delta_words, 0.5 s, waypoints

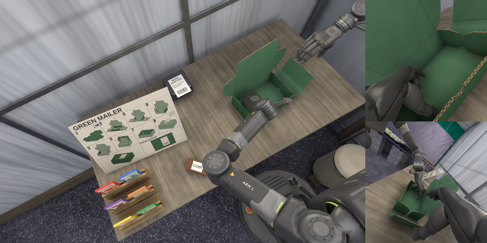R 456 811 608, -30 94 -17, -84 -34 -43, 96, tips 15 -12 123, 21 106 124, 4 106 125, -13 107 122, -28 105 102. L 233 993 479, 5 100 2, 25 1 -97, 62, tips 14 7 123, 15 -98 125, 6 -44 73, -10 -41 65, -21 -40 59. Base. Camera 1008, -11 92 39, 99 11 0

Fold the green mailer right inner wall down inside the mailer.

R right 55 down 33 away 32 tipnear 2 cw 8 tipleft 4 close 26t500519502i500484501m500486500r500487500l500492504 L right 1 down 9 near 2 tipaway 0 close 3t501498501i501500500m500500500r500500499l500500500
